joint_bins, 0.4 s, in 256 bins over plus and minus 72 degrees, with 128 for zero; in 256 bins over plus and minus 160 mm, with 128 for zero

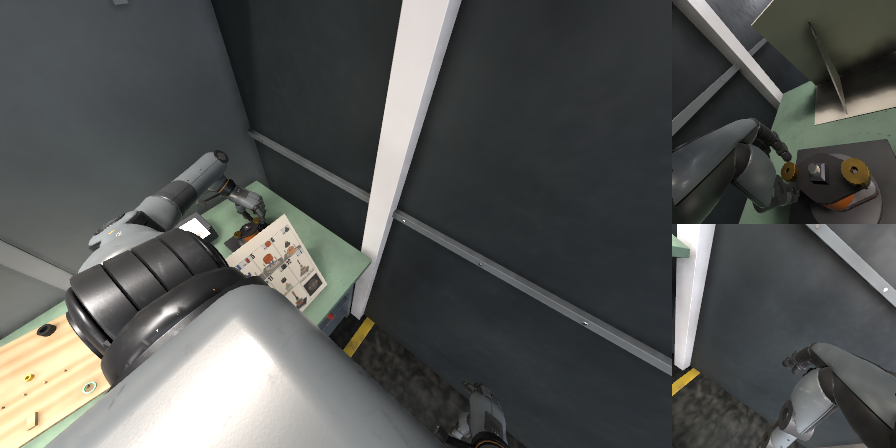R joints -47 16 -28 123 -22 -39 30, 294 -197 834, 1 1 -100, 100 0 1, 96, tips 17 -13 122, 29 106 123, 6 107 125, -18 107 121. L joints -13 61 16 64 104 -82 -98, 327 621 900, 5 -4 -100, -56 83 -6, 17, tips 17 -23 123, 26 -70 125, 6 -44 75, -13 -40 66. Torso joints 794. Base. Head 40 52. Camera 108 49 1543, 48 40 -78, 64 -77 0

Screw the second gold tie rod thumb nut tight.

128 128 128 128 128 128 128 255 128 128 128 128 128 128 128 128 128 128 128 128 128 128 128 128 128 128 128 0 129 117 126 127 139 125 128 128 127 128 128 128 128 128 128 128 128 128
